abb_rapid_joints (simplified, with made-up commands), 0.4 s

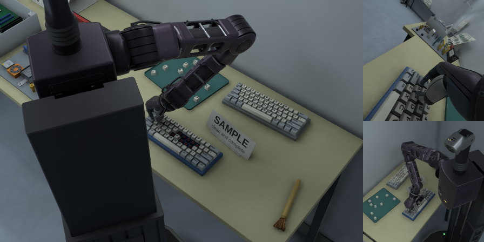R joints 45 71 -123 122 -36 -41 101, 239 -220 47, 0 0 -100, 89 46 0, 9, tips 12 24 104, 13 54 105, 6 37 54, -8 35 49, -18 35 44. Torso joints 810. Base. Camera -781 -10 1260, 62 -18 -76, -31 -95 -2
MoveAbsJ [44.8,71.2,-123.3,122.1,-36.2,-40.6,100.9], v10, fine, tool0;
g_MoveTo 9.5;
Set_thumb [12.4,23.6,103.7];
Set_index [13.0,54.4,105.4];
Set_middle [5.6,36.9,54.4];
Set_ring [-8.2,35.2,49.2];
Set_little [-18.3,34.7,43.9];
Set_torso [809.9];
Set_base [0.0,0.0,0.0];

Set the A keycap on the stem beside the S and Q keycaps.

MoveAbsJ [46.7,73.5,-122.6,123.4,-33.3,-39.9,100.2], v40, fine, tool0;
g_MoveTo 12.3;
Set_thumb [12.5,21.4,104.3];
Set_index [13.1,54.9,105.4];
Set_middle [5.6,36.9,55.4];
Set_ring [-8.2,35.2,49.5];
Set_little [-18.3,34.7,44.9];
Set_base [-0.1,0.0,0.0];
